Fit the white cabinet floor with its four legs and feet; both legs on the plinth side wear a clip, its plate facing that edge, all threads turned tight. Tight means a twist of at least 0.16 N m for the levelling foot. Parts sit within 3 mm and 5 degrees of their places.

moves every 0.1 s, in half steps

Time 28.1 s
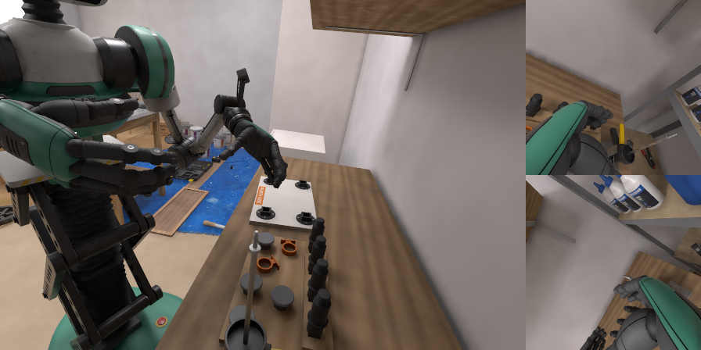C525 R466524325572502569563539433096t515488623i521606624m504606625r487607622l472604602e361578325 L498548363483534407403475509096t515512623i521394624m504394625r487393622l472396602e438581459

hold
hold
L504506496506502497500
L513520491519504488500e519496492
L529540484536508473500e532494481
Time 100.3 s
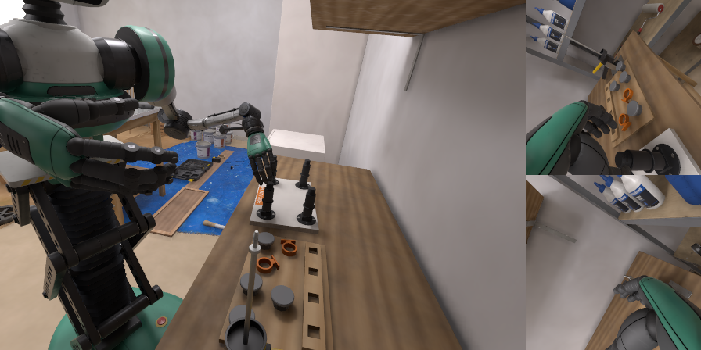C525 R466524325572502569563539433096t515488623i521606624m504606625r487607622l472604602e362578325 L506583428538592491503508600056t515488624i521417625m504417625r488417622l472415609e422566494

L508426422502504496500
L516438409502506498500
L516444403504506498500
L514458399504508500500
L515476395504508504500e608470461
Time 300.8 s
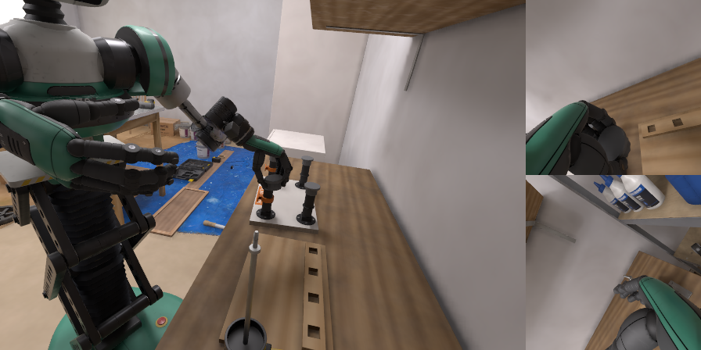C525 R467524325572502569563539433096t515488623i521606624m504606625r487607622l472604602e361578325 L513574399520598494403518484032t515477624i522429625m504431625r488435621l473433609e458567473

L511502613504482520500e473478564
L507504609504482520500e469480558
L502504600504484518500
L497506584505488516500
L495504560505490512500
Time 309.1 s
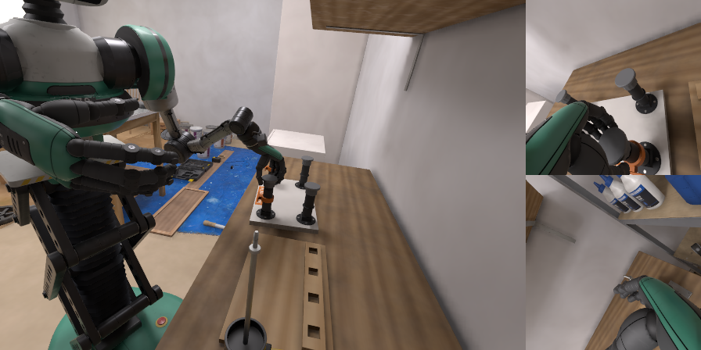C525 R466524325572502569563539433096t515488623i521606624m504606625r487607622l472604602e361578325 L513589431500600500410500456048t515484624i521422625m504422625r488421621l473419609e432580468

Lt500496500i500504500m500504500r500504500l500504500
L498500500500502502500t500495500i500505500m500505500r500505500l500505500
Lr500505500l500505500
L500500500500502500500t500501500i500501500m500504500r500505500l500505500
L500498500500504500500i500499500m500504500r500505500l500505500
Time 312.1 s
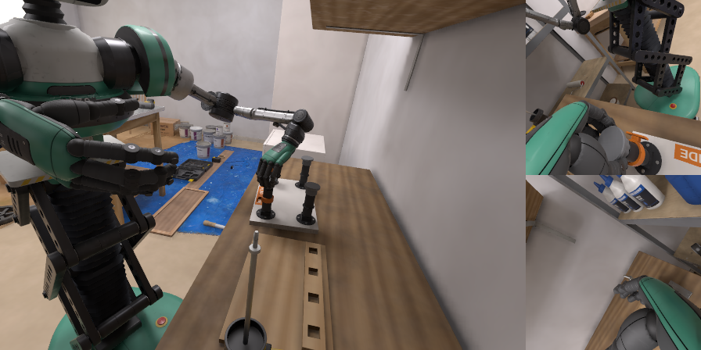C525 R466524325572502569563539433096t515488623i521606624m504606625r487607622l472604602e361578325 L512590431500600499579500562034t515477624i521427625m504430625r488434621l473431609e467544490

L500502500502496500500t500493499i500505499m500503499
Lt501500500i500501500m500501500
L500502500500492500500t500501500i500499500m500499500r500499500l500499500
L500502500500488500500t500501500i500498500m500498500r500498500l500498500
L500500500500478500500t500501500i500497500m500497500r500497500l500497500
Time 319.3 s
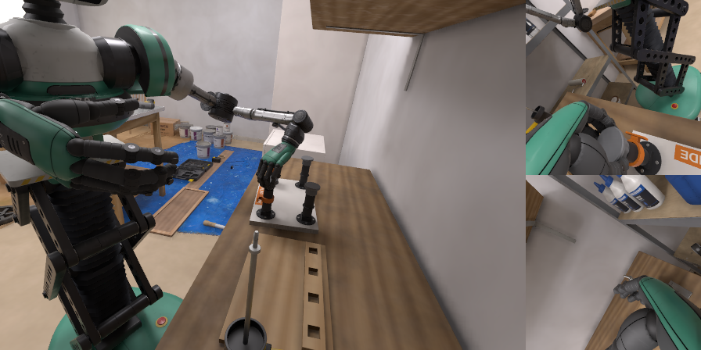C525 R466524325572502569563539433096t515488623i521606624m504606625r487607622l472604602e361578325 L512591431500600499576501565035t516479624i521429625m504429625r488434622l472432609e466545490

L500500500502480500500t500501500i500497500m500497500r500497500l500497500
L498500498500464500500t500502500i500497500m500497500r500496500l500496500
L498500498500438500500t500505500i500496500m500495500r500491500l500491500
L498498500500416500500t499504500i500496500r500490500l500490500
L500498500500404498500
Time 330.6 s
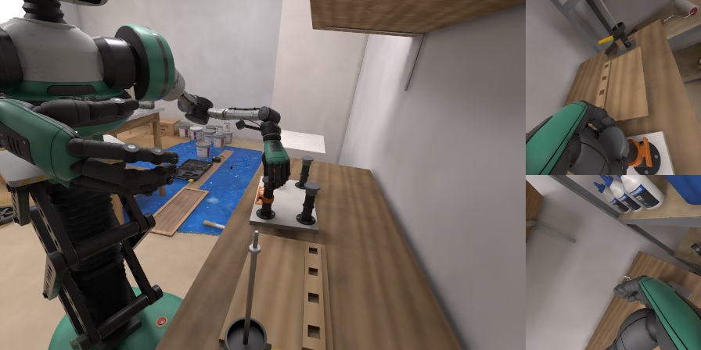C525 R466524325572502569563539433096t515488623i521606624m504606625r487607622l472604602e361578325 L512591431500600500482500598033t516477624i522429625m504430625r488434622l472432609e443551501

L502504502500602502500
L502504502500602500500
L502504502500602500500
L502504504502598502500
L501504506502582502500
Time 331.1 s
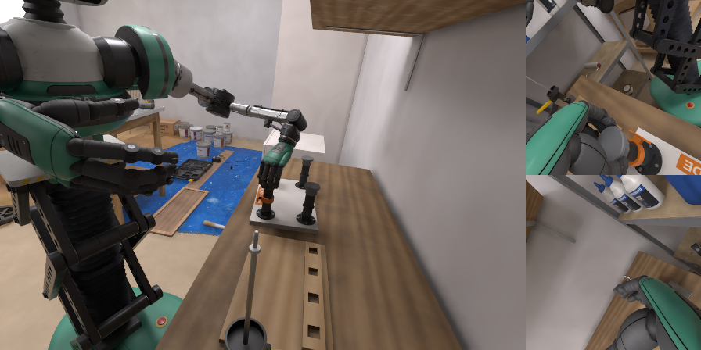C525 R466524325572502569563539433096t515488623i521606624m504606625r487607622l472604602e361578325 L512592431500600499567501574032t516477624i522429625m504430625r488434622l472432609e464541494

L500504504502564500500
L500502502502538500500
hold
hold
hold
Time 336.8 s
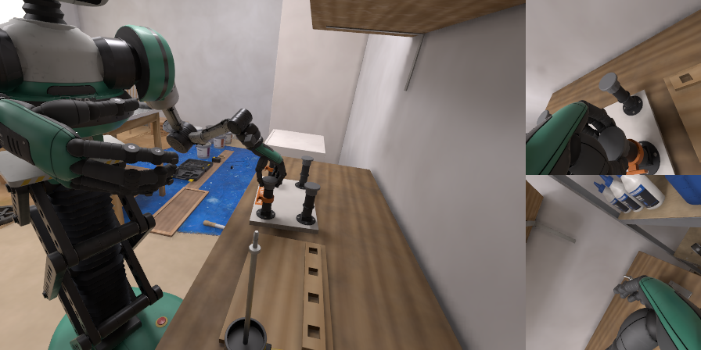C525 R466524325572502569563539433096t515488623i521606624m504606625r487607622l472604602e361578325 L513591431500600500400500492033t516478624i521429625m504430625r488434622l472432609e429573482

L500504502500600502500t500485497i500510498m500505499r500501500
L500504502500602500500
L500504502498602500500
L500504500498600502500t500486497
L500504502500600502500
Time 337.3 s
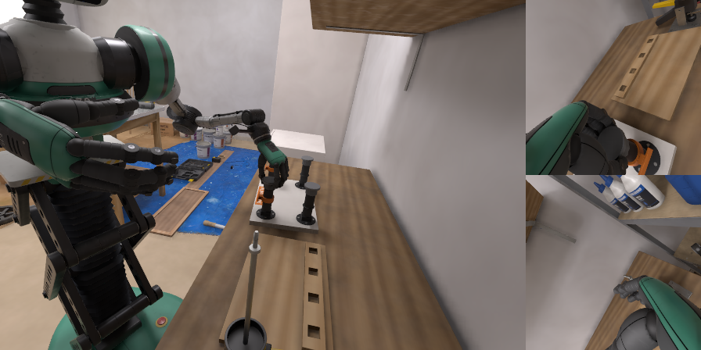C525 R466524325572502569563539433096t515488623i521606624m504606625r487607622l472604602e361578325 L512592431500600500433500574032t515477624i521429625m504430625r488434622l472433609e431560498

L502504502500602502500e563464511
L502504502500602502500
L500504500500602502500
L500504500500602500500
L502504502502600500500
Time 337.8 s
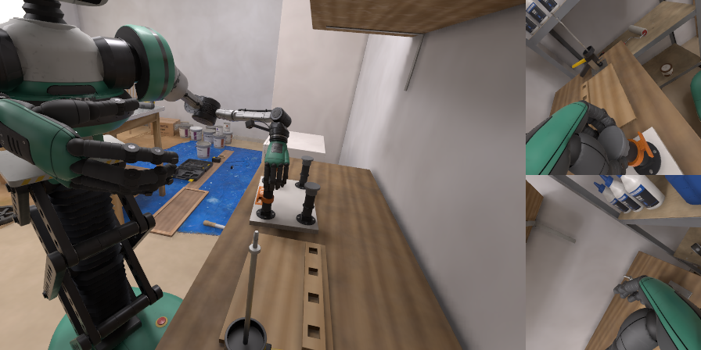C525 R466524325572502569563539433096t515488623i521606624m504606625r487607622l472604602e361578325 L512592431501600500519500598032t515476624i521429625m504430625r488435622l472433609e451550498

L502504502502600502500
L502504504502598502500
L502504504502584500500
L500504502502564500500
L500504502502536500500
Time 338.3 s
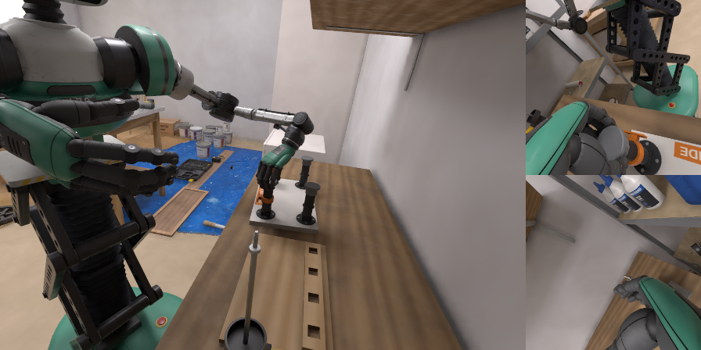C525 R467524325572502569563539433096t515488623i521606624m504606625r487607622l472604602e361578325 L513592431500600499582500557032t515476624i521429625m504430625r488435622l472433609e468544488

L500504502502514500500
hold
hold
L500500500500500500500
Li499510498m501506498
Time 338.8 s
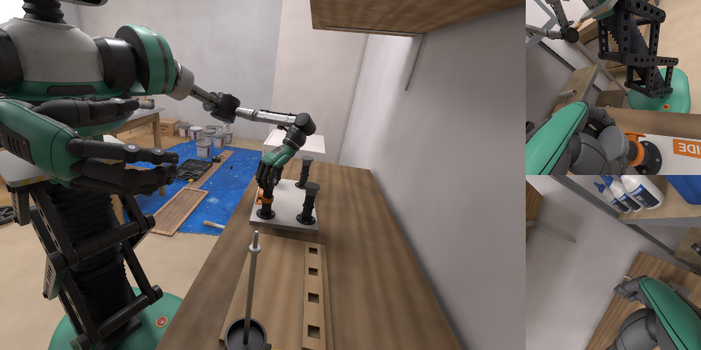C525 R466524325572502569563539433096t515488623i521606624m504606625r487607622l472604602e361578325 L512592431500600499586501551032t515476624i521429625m504430625r488435622l472433609e469544487

hold
hold
L502502502502498500500t500492498i500506499m500503499
L502504502502496500500t500499500i500501500m500501500e501490506
L500504502502494500500t500501500i500499500m500499500r500499500l500499500
L500504502502490500500t500501500i500498500m500498500r500498500l500498500
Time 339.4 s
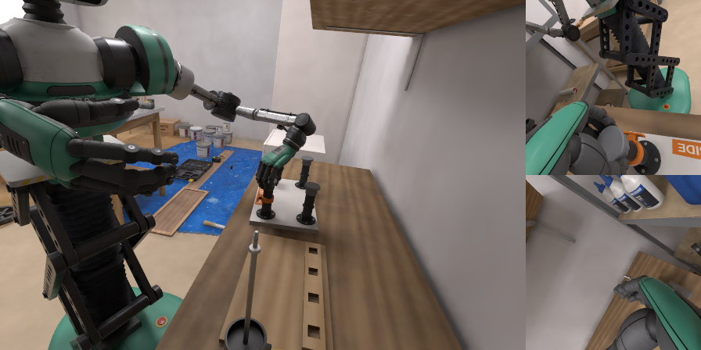C525 R466524325572502569563539433096t515488623i521606624m504606625r487607622l472604602e361578325 L513592431500600500584500554034t515478624i521428625m504429625r488434622l472432609e469543488

L500502500500478500500t500501500i500498500m500498500r500497500l500497500
L500500500500464498500t500502500i500497500m500497500r500497500l500497500
L498498500500438498500t500505500i500495500m500494500r500491500l500491500
L498496500500414500500t500505500r500489500l500489500
L498496500498402500500r500492500
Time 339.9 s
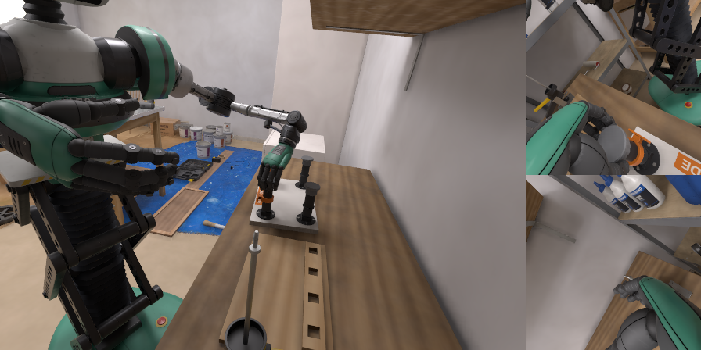C525 R467524325572502569563539433096t515488623i521606624m504606625r487607622l472604602e361578325 L513593431500600501552499585045t515482624i521423625m504423625r488425622l472423610e461541497

L498496500498398500500t500502500
L500498502500396500500
L500496500500396500500
L500496500500396500500e421538507
L500498500500396500500
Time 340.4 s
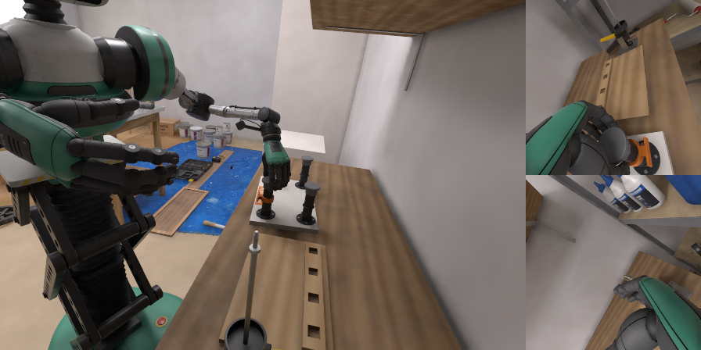C525 R467524325572502569563539433096t515488623i521606624m504606625r487607622l472604602e361578325 L512592431500600500461499592047t515484624i521422625m504422625r488421622l472419609e439549504

L500498498500398500500
L500500498500400498500
L502500496500398498500e481552464
L500500496500396500500
L500500496500394500500
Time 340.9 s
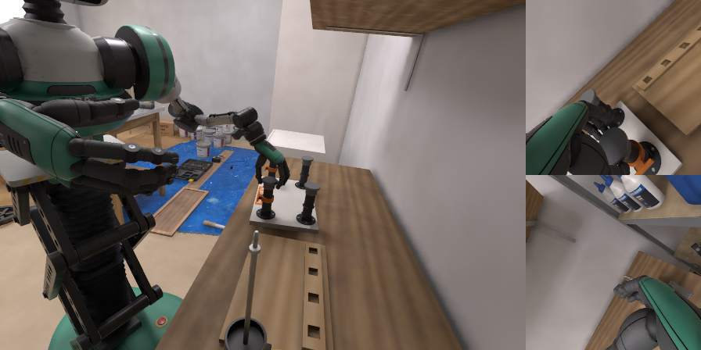C525 R466524325572503569563539433096t515488623i521606624m504606625r487607622l472604602e361578325 L513591431500600499403500524047t515484624i521422625m504422625r488421622l472419609e431561497

L500500498502396500500
L500500498502412500500
L500500498502434502500
L500500498502462502500
hold
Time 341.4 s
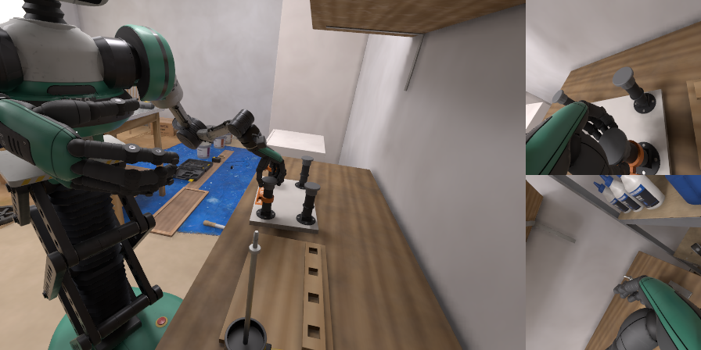C525 R467524325572503569563539433096t515488623i521606624m504606625r487607622l472604602e361578325 L513591431500600500410500456047t515484624i521422625m504422625r488421622l472419609e439571482

hold
hold
hold
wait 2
Le486520477
L498500500e471534457
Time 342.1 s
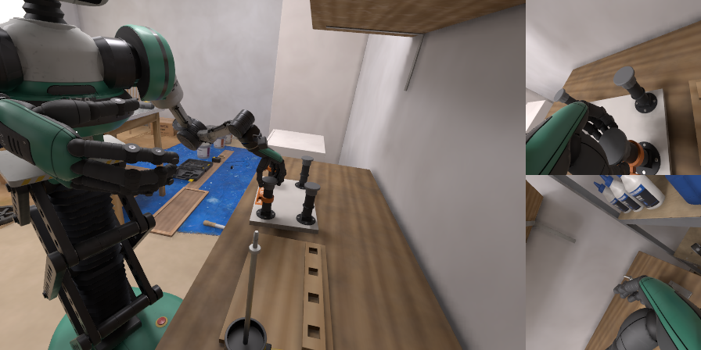C525 R467524325572503569563539433096t515488623i521606624m504606625r487607622l472604602e361578325 L513591431500600500410500456047t515484624i521422625m504422625r488421622l472419609e438572480

Le468536449
Le472528452
L500502500
Le493506485
hold
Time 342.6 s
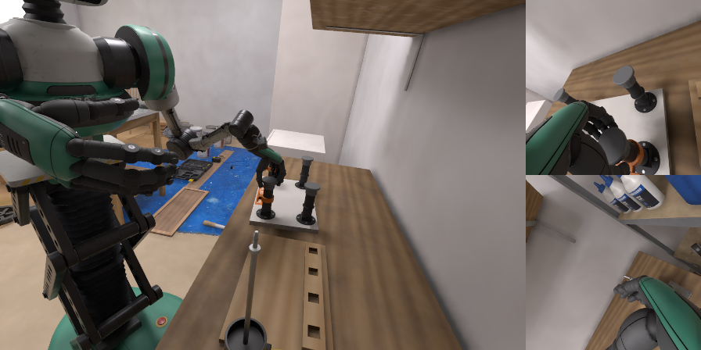C525 R466524325572502569563539433096t515488623i521606624m504606625r487607622l472604602e361578325 L513591431500600500410500456047t515484624i521422625m504422625r488421622l472419609e432578471

hold
hold
Lt500496500i500504500m500504500r500504500l500503500
L500498500500502500500t500495500i500505500m500505500r500505500l500504500
Li500505500m500505500r500505500l500504500
L500500500500502500500t500496500i500505500m500505500r500505500l500504500
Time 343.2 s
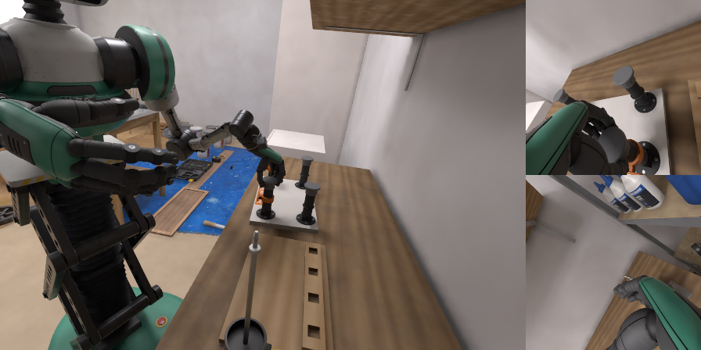C525 R467524325572502569563539433096t515488623i521606624m504606625r487607622l472604602e361578325 L513591431500600500410500456039t515480624i521426625m504427625r488426622l472423609e432578471

L500500500500504500500t500502500i499500500m500505500r500505500l500504500
Li500499500m500505500r500505500l500504500
L498500500500502500500t500495500i500503500m500500499r500504500l500506500
L498502500500504500500t501485498i500508499m500501499
L500502500500508500500
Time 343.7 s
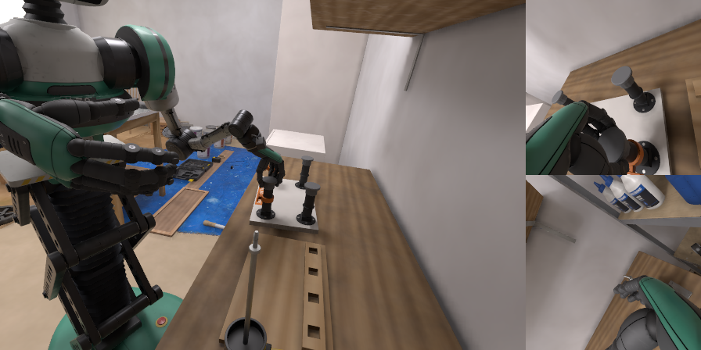C525 R467524325572502569563539433096t515488623i521606624m504606625r487607622l472604602e361578325 L513591431500600500409500459036t515479624i521428626m504429625r488433622l472430609e432578472

L500502500500512500500t501486497i500508498m500504499
L500502500500528500500t500487497i500509498
L500502500500546500500t500486497i500510498m500506499r500502500l501502500
L500504502500566500500t500486497
L500504502500582502500t500484497i499512498m501507499
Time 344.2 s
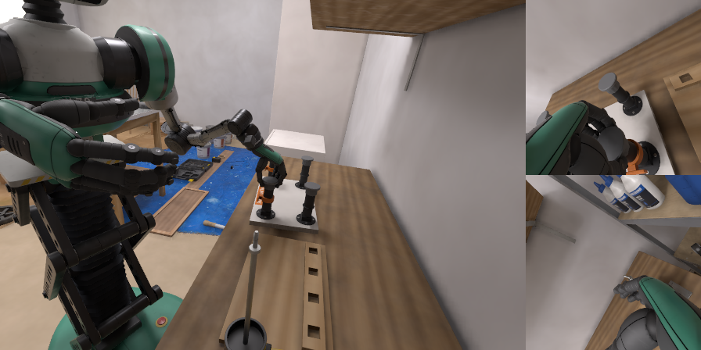C525 R466524325572502569563539433096t515488623i521606624m504606625r487607622l472604602e361578325 L513592431500600501400501491032t516477624i522429625m504429625r488435622l473433609e428575480

L500504500500590502500t501481495i499513497m501507498
L500504500498592500500t501480495
L500504502498590502500
L500502502500590502500
L500504502500590502500
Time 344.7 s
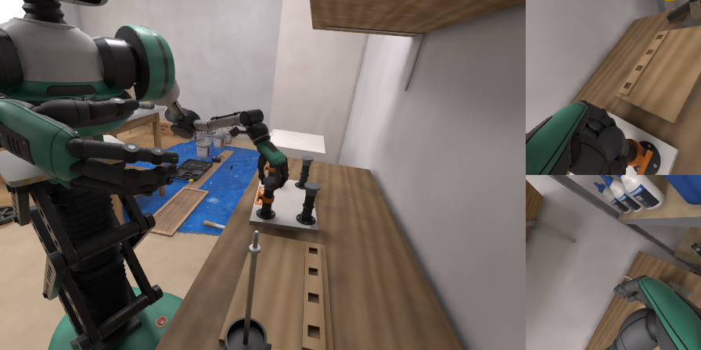C525 R466524325572502569563539433096t515488623i521606624m504606625r487607622l472604602e361578325 L513592431500600501426500567032t516476623i521429625m504430625r488435622l473433609e430563495

L500504502500590500500
L500502502500580500500
L500502502500568502500
L500504502500556502500
L500504500500548502500
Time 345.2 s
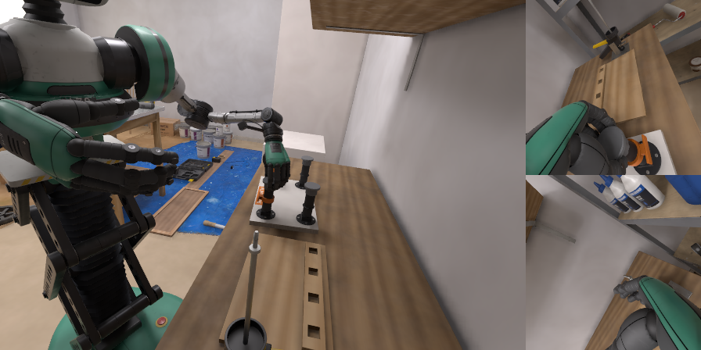C525 R466524325572502569563539433096t515488623i521606624m504606625r487607622l472604602e361578325 L513592431501600500484500599031t516476623i521429625m504430625r488435622l473433609e442555498

L500502500502542502500
L500504502502542500500
L500504502500542500500
L500504500502542502500
L500504500502544502500
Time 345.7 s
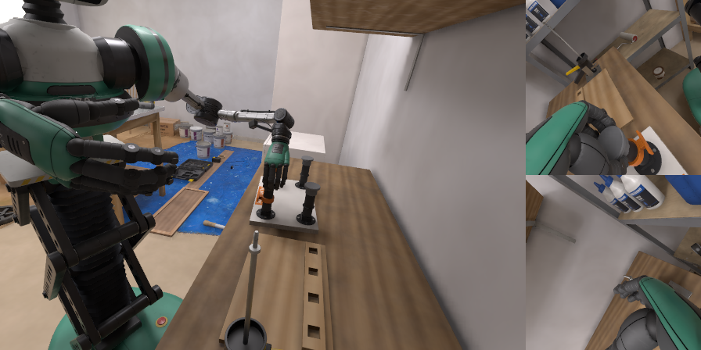C525 R466524325572502569563539433096t515488623i521606624m504606625r487607622l472604602e361578325 L513592431500600500523500597031t517476623i521429625m504430625r488435622l473433609e452551497

L500504502502544500500t498481495m500507498
L498504502502544500500
L498504502502542500500
L500504502502532500500
L500500500500498500500t495482495
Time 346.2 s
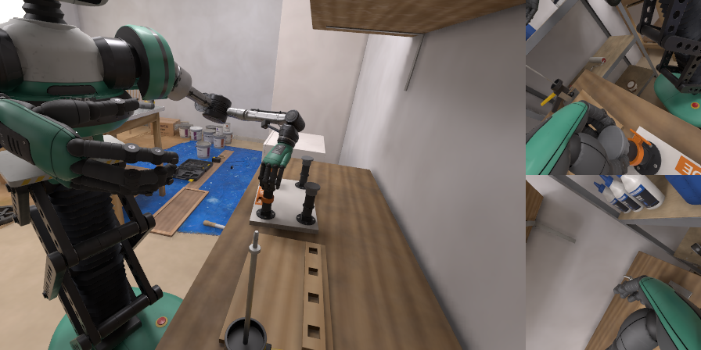C525 R466524325572502569563539433096t515488623i521606624m504606625r487607622l472604602e361578325 L513592431500600499556500583031t519475623i521429625m503430625r488435622l473433609e460547494

hold
hold
hold
hold
L500500500502510500500
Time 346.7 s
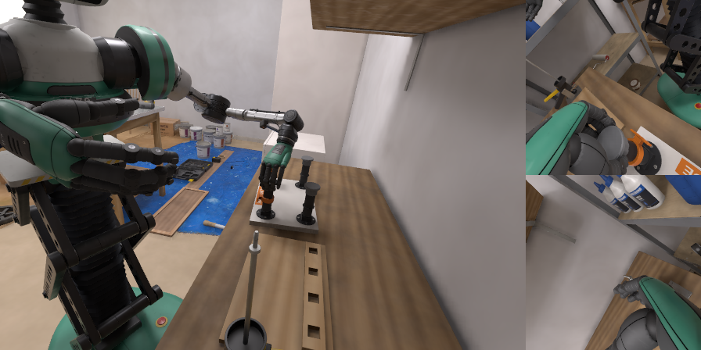C525 R466524325572502569563539433096t515488623i521606624m504606625r487607622l472604602e361578325 L513592431501600499551501586031t517475623i521429625m503430625r488435622l473433609e459547494

L500502500502518500500t496478494i499515497m502509498
L500502500500520500500t496477493i500516496
L500502502500520500500
L500502502502520500500t495477493m501509497
L500500502502520500500i499516496
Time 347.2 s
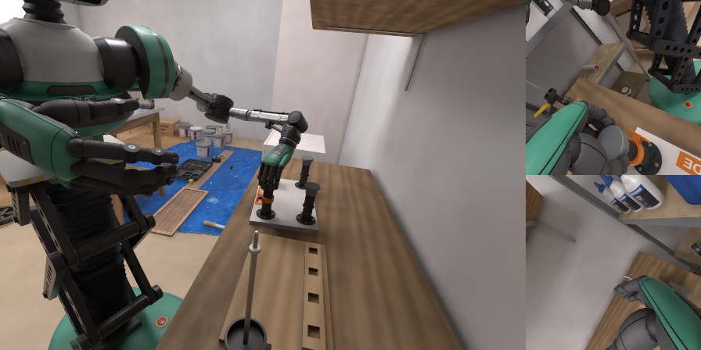C525 R466524325572502569563539433096t515488623i521606624m504606625r487607622l472604602e361578325 L513592431500600499564501577030t519475623i521429625m504430625r488435622l473433609e462547492

L500500502502516500500t493478493
L500500500500498500500
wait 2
Lt492478493m501510497
hold
Lt492476492i500517496
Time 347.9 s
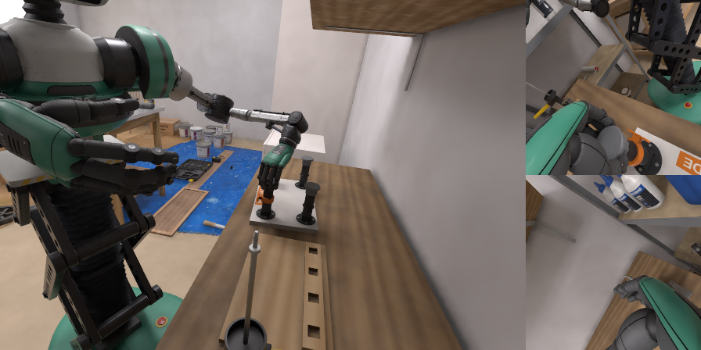C525 R466524325572502569563539433096t515488623i521606624m504606625r487607622l472604602e361578325 L513593431500600498564501577030t517474623i521429625m503430625r488435622l473433609e462547492

L500504502502490500500t494469489i500521494m502513496
L501512506502476500500t494468488
L501518508502480500500
L501524510502492500500m501514495
L503526508
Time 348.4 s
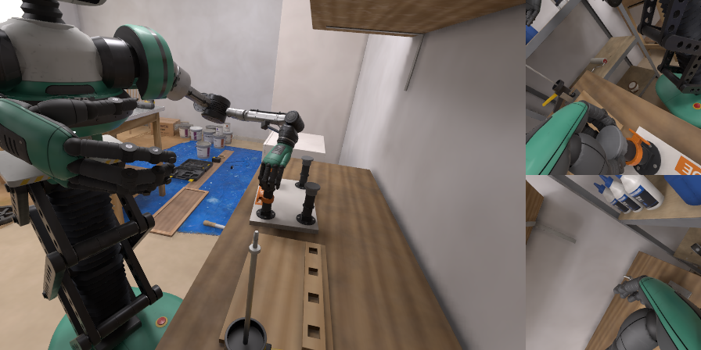C525 R466524325572502569563539433096t515488623i521606624m504606625r487607622l472604602e361578325 L513593432500600497554502584029t513473623i522430625m504428625r488435622l473433609e459547494

Lt505467487m500513496
hold
hold
L498522506504500500500
L496522506504498500500
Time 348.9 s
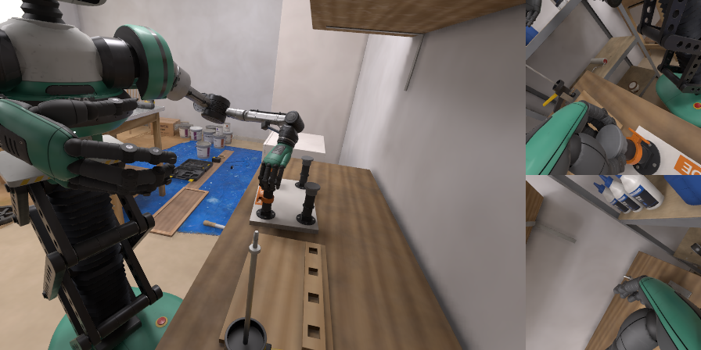C525 R466524325572502569563539433096t515488623i521606624m504606625r487607622l472604602e361578325 L513593432501600497554502584029t515472623i522429625m503428624r488435622l473433609e459548494

L496522506
hold
hold
L500518504t503476492i498516496m501510498
L500512504t501492498i499506499m500503499
L500506504t500501500i500499500m500499500r500499500l500499500
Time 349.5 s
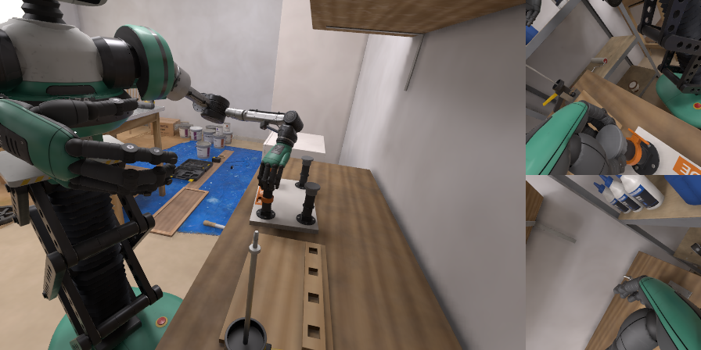C525 R466524325572502569563539433096t515488623i521606624m504606625r487607622l472604602e361578325 L512593432501600497553502585031t515473623i522428625m503427624r488435622l473433609e458548495

L500502504t500501500r500498500l500498500
Lt500501500i500499500m500499500r500497500l500497500
Lt500501500i500498500m500498500r500497500l500497500
Lt500507500i500494500m500495500r500493500l500493500
Lt500514501i500489500m501488500r500487500l500486500
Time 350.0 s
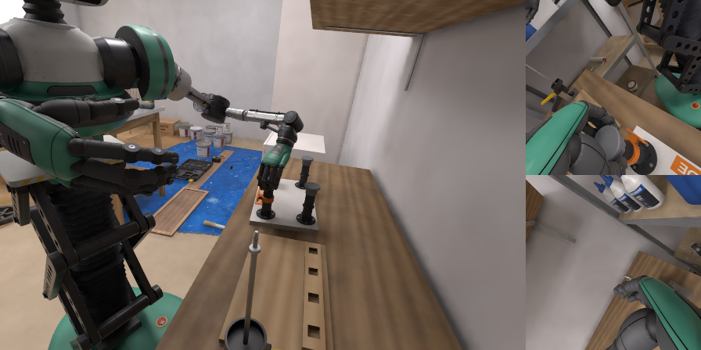C525 R466524325572502569563539433096t515488623i521606624m504606625r487607622l472604602e361578325 L512593433500600499553501585041t515479623i522423625m503422625r488428622l473426610e458547495

Lt500513501i499491500m501491500r500486500l500485500
Lt500509501m501496500r500489500
Lm500500501
hold
L500492500
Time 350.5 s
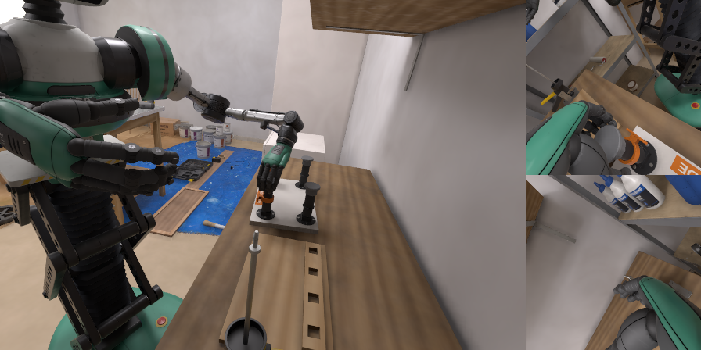C525 R467524325572502569563539433096t515488623i521606624m504606625r487607622l472604602e361578325 L512593433500600499553501585060t515491624i521416625m504415626r488415622l473413609e458547495

L500476500
L496454500500498498500
L490434503500494496500
L477430506499488494500
L461440511497480490500
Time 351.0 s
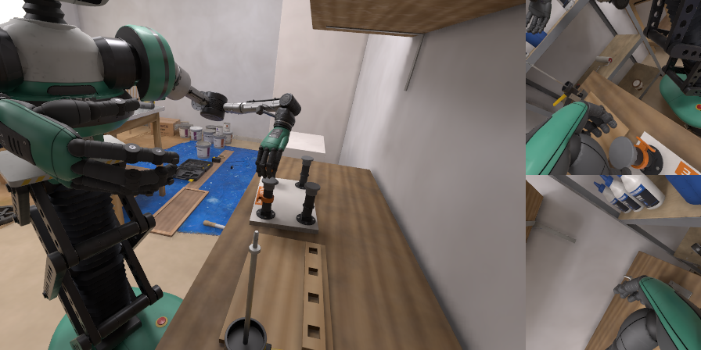C525 R467524325572502569563539433096t515488623i521606624m504606625r487607622l472604602e361578325 L509579434505600498548500588060t515491624i521416625m504415626r488415622l473413609e456546498

L454452518497472486500
L462458521495468484500
L480460518495468486500
L501460516495470486500
L521460514493470485500
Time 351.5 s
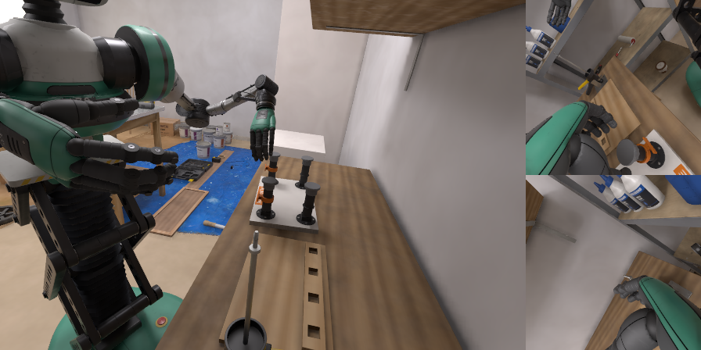C525 R466524325572502569563539433096t515488623i521606624m504606625r487607622l472604602e361578325 L504568438520598497521499598060t515491624i521416625m504415626r488415622l473413609e440554500

L535462511491470483500
L541462509491472485500
L543464510491476487500
L542472507493480487500
L534480507495484490500
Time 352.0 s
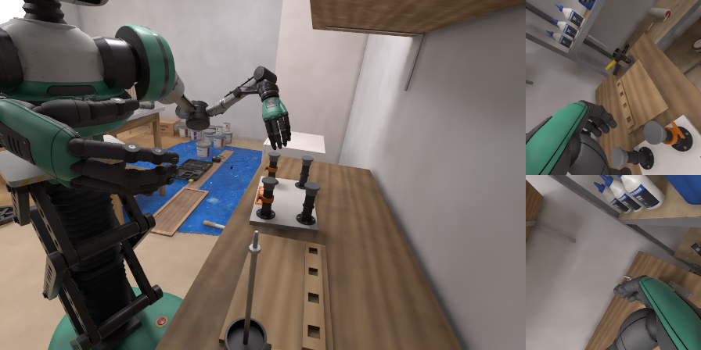C525 R467524325572502569563539433096t515488623i521606624m504606625r487607622l472604602e361578325 L516559441533594496498505600060t515491624i521416625m504415626r488415622l473413610e440556498

L520486504
L508494501498496498500
hold
L498500500500500500500
hold
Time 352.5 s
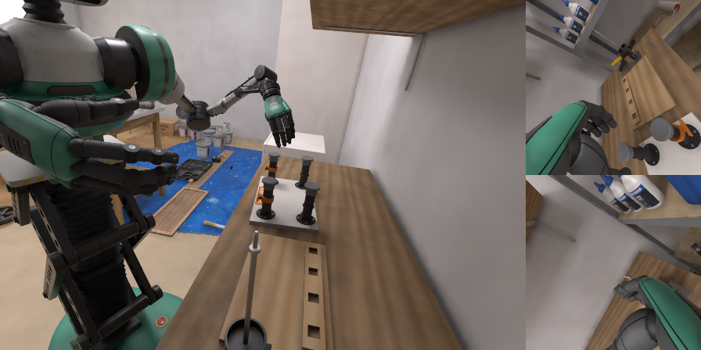C525 R467524325572502569563539433096t515488623i521606624m504606625r487607622l472604602e361578325 L517558441534594496495506600060t515491624i521416625m504415626r488415622l473413609e440556498

L500500500
hold
hold
hold
hold
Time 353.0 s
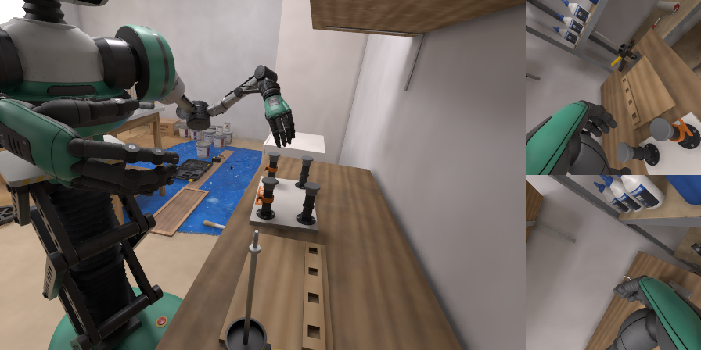C525 R467524325572502569563539433096t515488623i521606624m504606625r487607622l472604602e361578325 L517558441534594496496506600060t515491624i521416625m504415626r488415622l473413609e440556498

done
